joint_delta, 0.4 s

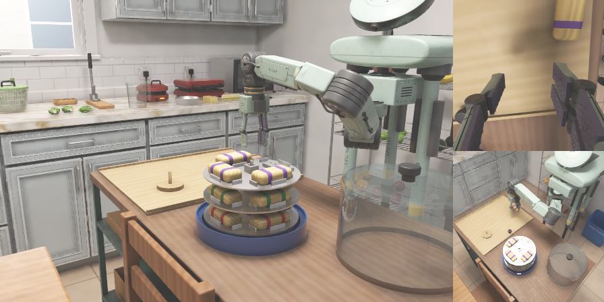R joints -36 113 66 122 58 97 5, 521 -190 115, 0 1 -100, -99 13 0, 54. Torso joints 587. Base. Camera 1287 826 417, -53 -81 -26, -84 55 0

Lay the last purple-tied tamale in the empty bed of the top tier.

R637473521539526478356500 B500500500
